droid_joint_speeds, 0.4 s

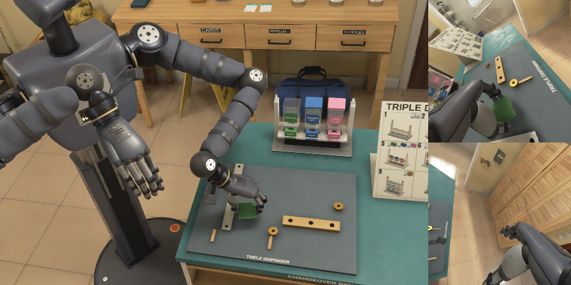R joints 111 30 -79 112 -101 98 -100, 484 -58 445, 0 0 -100, 100 0 0, 96, tips 15 -12 123, 21 106 124, 4 106 125, -13 107 122, -28 104 102. L joints 60 40 -89 110 30 -101 122, 488 206 65, 0 0 -100, -64 -77 0, 46, tips 14 -17 124, 24 -77 125, 6 -77 125, -10 -42 56, -22 -41 51. Torso joints 834. Base. Camera 1115 -274 1123, -60 39 -70, 63 77 -12

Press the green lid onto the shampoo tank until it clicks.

[0.00, 0.00, 0.00, 0.00, 0.00, 0.00, 0.00, 0.00, 0.000, 0.000, 0.000, 0.000, 0.000, 0.000, 0.000, 0.000, 0.000, 0.000, 0.000, 0.000, 0.000, 0.000, 0.000, 0.12, 0.21, 0.03, 0.25, 0.03, 0.09, -0.29, 0.67, 0.000, 0.000, 0.000, 0.000, 0.000, 0.000, 0.000, 0.000, 0.000, 0.001, -0.004, -0.002, -0.001, -0.002, 0.001, 0.000, 0.000, 0.000, 0.000]
